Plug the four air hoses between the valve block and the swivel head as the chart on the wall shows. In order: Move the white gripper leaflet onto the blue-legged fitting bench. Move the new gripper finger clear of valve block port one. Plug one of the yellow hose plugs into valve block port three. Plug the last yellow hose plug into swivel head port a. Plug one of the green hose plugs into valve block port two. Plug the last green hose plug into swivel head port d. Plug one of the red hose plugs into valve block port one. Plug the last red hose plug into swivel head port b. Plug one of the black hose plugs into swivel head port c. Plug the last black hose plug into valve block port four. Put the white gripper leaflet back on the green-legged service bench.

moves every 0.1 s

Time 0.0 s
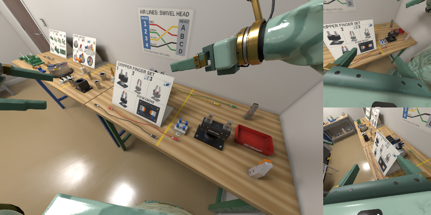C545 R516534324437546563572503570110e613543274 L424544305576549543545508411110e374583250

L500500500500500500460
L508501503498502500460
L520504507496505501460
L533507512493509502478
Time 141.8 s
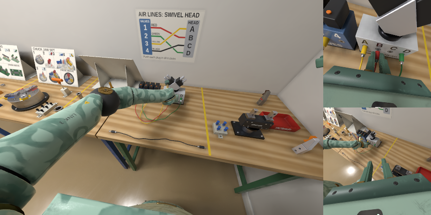C545 R593529312459564565585500553026e636530217 L511624392512568573599500483013e453560309

hold
L501499504499500496500
L502500508499500492500
L503500511499501492500
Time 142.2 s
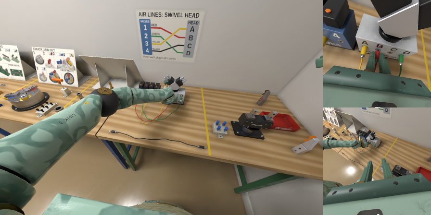C545 R593529312459564565585500553026e636531218 L511624392515568572599496484013e452561310

L503501514500500494500
L503501513502500502500
L502500510503501510500
L502500508503501509500
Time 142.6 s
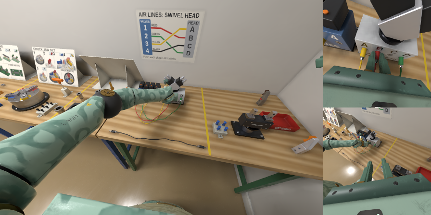C545 R593529312459564565585500553026e636531218 L511625395514569571599497483013e456562309

L502500508
hold
hold
hold
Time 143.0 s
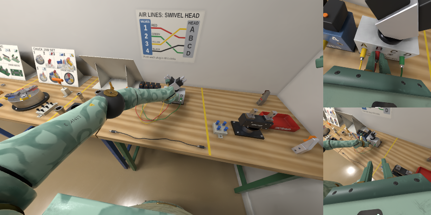C545 R593529312459564565585500553026e637531218 L512625395512569571599500483013e457562309

L501499505
L501498502
L501498499
L501498498
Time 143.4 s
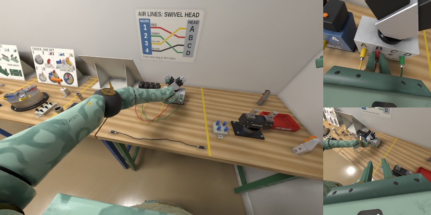C545 R593529311459564565585500553026e636530217 L511625394512569572599500483013e455561308

hold
L501498498
hold
hold
L501498499
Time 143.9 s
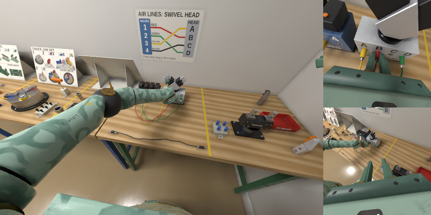C545 R593529311459564565585500553026e636530217 L511625394512568572599500483013e455561308

L501498500501500500513
hold
hold
hold
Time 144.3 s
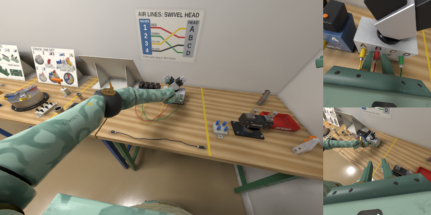C545 R593529312459564565585500553026e636531217 L511624394512568573599501483026e455561309

L499498499
L498488492
L497476485e478475508
L496464479500501500500e475466510
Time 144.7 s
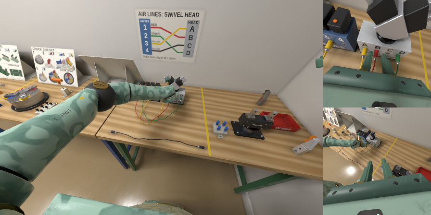C545 R593529311459564565585500553026e636531217 L511619391512567573599500483026e450556310

L496456476500503500500e473462508
L499450480500507500500
L503448485499510500500
L505447487499512500500
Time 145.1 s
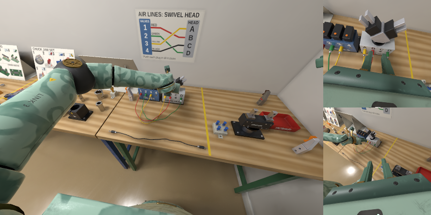C545 R593529312459564565585500553026e636531217 L511599382519567572597500474026e439540313

L506446488500513500500
L505446489500513501500
L505446488499513501500e485468494
L502448483499514500500e481470492
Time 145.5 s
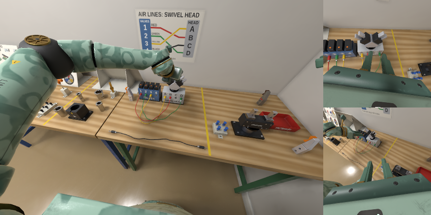C545 R593529312459564565585500553026e636531217 L514574376534568566589500454026e432528311

L498451477500515500500
L489463468500516500500
L482474459500516500500
L477487453500515500500
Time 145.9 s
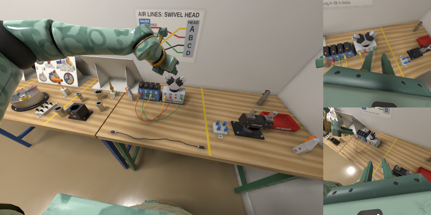C545 R593529311459564565585500553026e636531217 L509560361547567557576501436026e418519306

L479495450499515500500
L494499449499516500500e474498488
L513500450499517500500
L531501457499516500500
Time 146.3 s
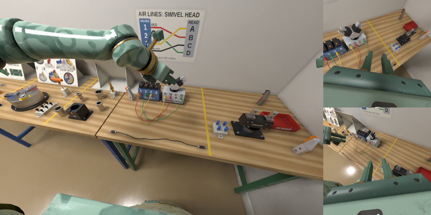C545 R593529311459564565585500553026e636530217 L508559343558567546562500422026e406518301

L543501465499515500500
L548506470500515500500
L546513471500515499500
L537525473500515499500e527515512
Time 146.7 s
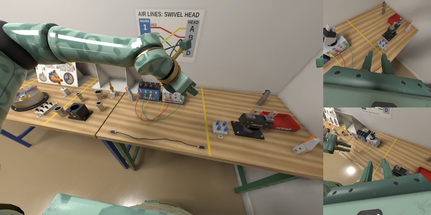C545 R593529311459564565585500553026e636530217 L529563328567567531541500409026e419520307

L528537476500516499500e521522511
L517546480500515499500e513528509
L509551484499514499500
L505553486499513500500
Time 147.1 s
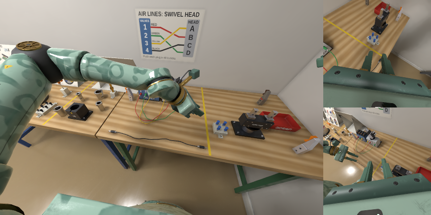C545 R593528311459564565585500553026e636530217 L536583321572567515521500402026e426530311

L504552487500513500500
L503552486500513499500e507530502
L503552486500513499500e509528501
L503552486500512500500e511528500
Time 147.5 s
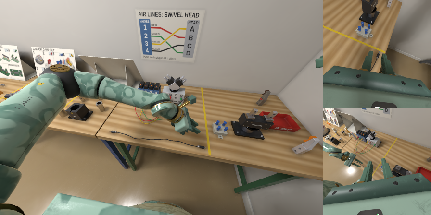C545 R593529312459564565585500553026e636530217 L538607315574567501502500400026e429544312

L502551486500512500500e513526500
L502543489500510499500e512522499
L502534492500508500500e509521498
L501520495500505500500
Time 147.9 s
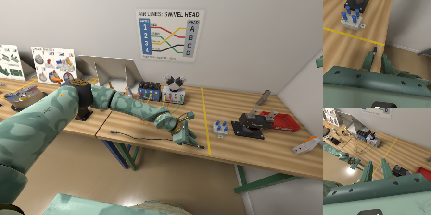C545 R593529311459564565585500553026e636530217 L539623311574567492489500401026e434554311

L500509497
L499503499500501500500
hold
L500499500
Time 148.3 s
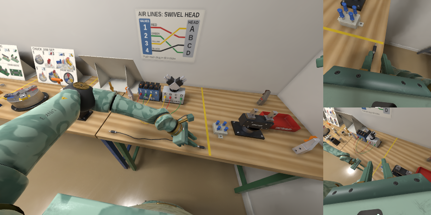C545 R593529311459564565585500553026e636530217 L539625311574567490486500401026e434557311

hold
hold
hold
L510506500
L521513501500501500500
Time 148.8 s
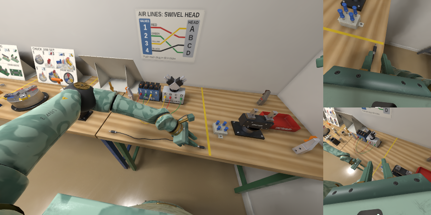C545 R593529311459564565585500553026e636530217 L541626311574567490486500401026e436558311

L526516501
L524516501
L516517500501500500500
L507518500
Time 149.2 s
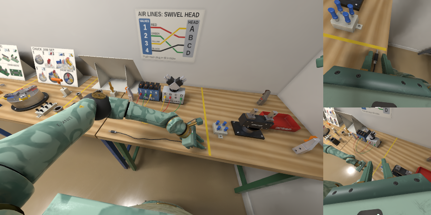C545 R593529311459564565585500553026e636530217 L549633311573567488485499401026e445566309

L502514501
L501510500500500499492
L500506500
L499504500500500500500
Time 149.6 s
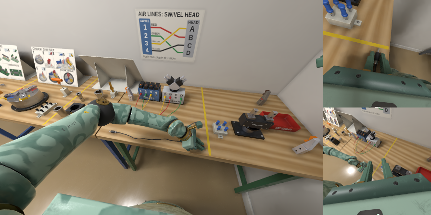C545 R593529311459564565585500553026e636530217 L551639311574567488485500401018e447570307

hold
L500501500
L500501500500500500482
hold
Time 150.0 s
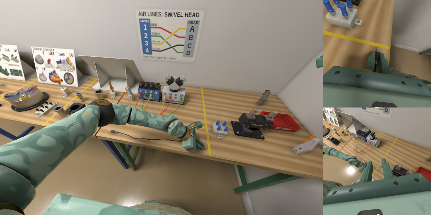C545 R593529311459564565585500553026e636530217 L551639312574567489485500401013e447571307

hold
hold
L500501499500500501505
hold
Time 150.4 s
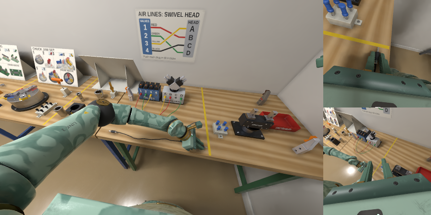C545 R593529311459564565585500553026e636530217 L551639312574567489485500401015e447570307

L500501500500500500500
hold
L500502499
L500503499
L500504499
